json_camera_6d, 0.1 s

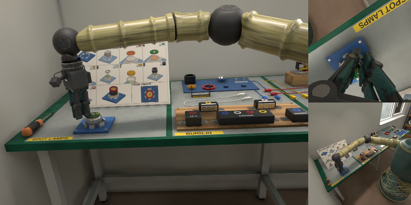R -245 32 818, 7 93 35, -63 -23 74, 10. Base. Camera 367, -7 -93 -35
{"arm": {"position": [-0.245, 0.032, 0.818], "rotation": [-0.772, 0.277, -0.572, -0.631, -0.229, 0.741], "gripper": 0.010}, "base": [0.000, 0.000, 0.000]}

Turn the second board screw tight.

{"arm": {"position": [-0.249, 0.029, 0.824], "rotation": [-0.936, 0.186, -0.300, -0.346, -0.306, 0.887], "gripper": 0.008}, "base": [0.000, 0.000, 0.000]}
